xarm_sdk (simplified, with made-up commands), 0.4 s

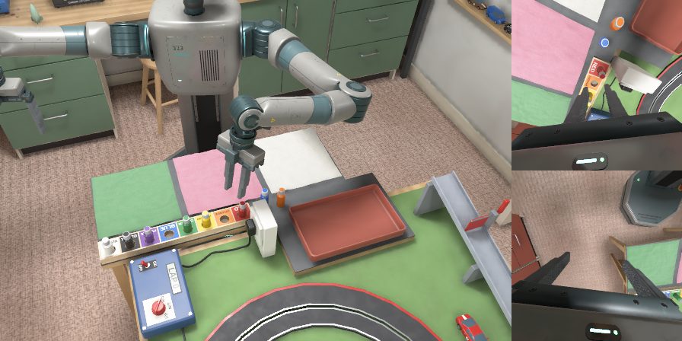R 449 -502 233, 0 0 -100, 0 100 0, 128. L 615 121 141, 14 -13 -98, 67 74 0, 39. Camera 1424 136 1130, -66 4 -75, 4 100 1
right.set_servo_cartesian([448.8, -502.0, 232.6, 179.9, -0.1, -180.0])
right.set_gripper_position(850)
left.set_servo_cartesian([614.9, 120.9, 141.2, -179.8, 10.8, 138.0])
left.set_gripper_position(256)

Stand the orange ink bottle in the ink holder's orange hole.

right.set_servo_cartesian([448.7, -502.0, 232.5, 180.1, -0.1, -180.0])
left.set_servo_cartesian([583.9, 212.4, 140.6, -179.8, 9.0, 136.3])
